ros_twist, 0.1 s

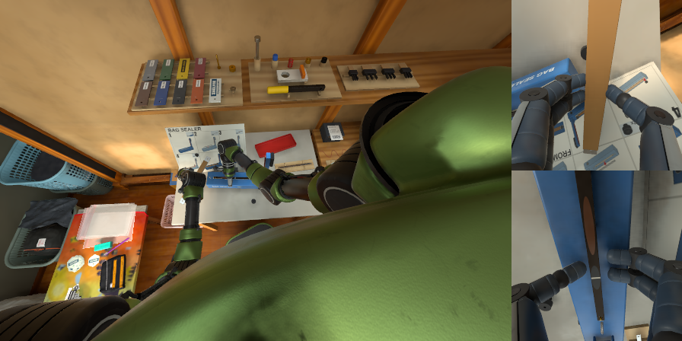R 475 -73 65, 0 0 -100, 88 -48 0, 22, tips 0 -20 130, 12 19 131, -12 19 130. L 531 114 133, 24 -5 -97, 79 59 16, 19, tips 0 18 144, 12 -19 146, -12 -18 146. Base. Head -27 66. Camera 87 -27 997, 36 -19 -91, -46 -89 0

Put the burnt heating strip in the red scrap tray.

right_twist: {linear: {x: 0.000, y: 0.000, z: 0.000}, angular: {x: 0.00, y: 0.00, z: 0.00}}
right_gripper: {position: 0.017}
right_thumb: {thumb_x: 0.000, thumb_y: 0.040, thumb_z: -0.001}
right_index: {index_x: 0.000, index_y: -0.053, index_z: -0.001}
right_middle: {middle_x: 0.000, middle_y: -0.038, middle_z: -0.002}
left_twist: {linear: {x: 0.000, y: 0.000, z: 0.000}, angular: {x: 0.00, y: 0.00, z: 0.00}}
left_gripper: {position: 0.005}
left_thumb: {thumb_x: 0.000, thumb_y: 0.000, thumb_z: 0.000}
left_index: {index_x: 0.000, index_y: 0.000, index_z: 0.000}
left_middle: {middle_x: 0.000, middle_y: 0.000, middle_z: 0.000}
cmd_vel: {linear: {x: 0.000, y: 0.000}, angular: {z: 0.00}}
head: {pan: 0.00, tilt: 0.00}
